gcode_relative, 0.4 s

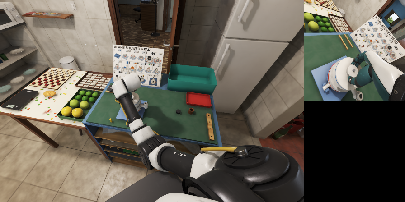R 608 -189 146, 2 -2 -100, 98 -17 2, 37, tips 15 20 124, 24 72 125, 6 72 125, -10 43 56, -22 42 51. Base. Camera 58 -40 701, 60 -33 -73, -48 -87 0

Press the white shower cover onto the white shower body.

G91 G1 X-1.5 Y0.2 Z-8.1 A0.0 B0.0 C0.0 S22.3
